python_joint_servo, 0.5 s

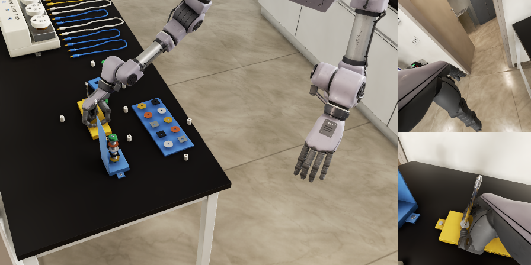R joints 9 22 60 27 -31 35, 512 -466 16, 22 36 -91, 77 -64 -7, 7, tips 15 29 108, 22 59 110, 5 45 64, -12 43 56, -28 40 52. L joints 13 7 122 7 -98 4, 494 296 315, 0 0 -100, -100 0 0, 96, tips 15 12 123, 26 -105 124, 5 -106 125, -16 -106 122, -40 -102 103. Torso joints 613. Base. Camera 1436 496 1285, -62 -36 -70, -55 83 5
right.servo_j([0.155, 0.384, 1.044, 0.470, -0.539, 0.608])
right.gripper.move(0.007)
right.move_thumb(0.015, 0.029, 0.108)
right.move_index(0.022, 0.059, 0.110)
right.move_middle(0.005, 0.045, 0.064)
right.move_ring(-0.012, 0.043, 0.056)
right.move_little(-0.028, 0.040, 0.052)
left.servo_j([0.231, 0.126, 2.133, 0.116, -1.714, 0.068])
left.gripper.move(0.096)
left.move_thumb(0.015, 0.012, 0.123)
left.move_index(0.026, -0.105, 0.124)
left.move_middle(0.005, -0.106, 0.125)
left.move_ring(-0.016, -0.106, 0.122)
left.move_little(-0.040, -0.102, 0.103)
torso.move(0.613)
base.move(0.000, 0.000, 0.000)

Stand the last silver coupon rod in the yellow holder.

right.gripper.move(0.013)
right.move_thumb(0.015, 0.024, 0.108)
right.move_index(0.022, 0.064, 0.109)
right.move_middle(0.005, 0.045, 0.065)
right.move_ring(-0.012, 0.043, 0.058)
right.move_little(-0.028, 0.039, 0.052)
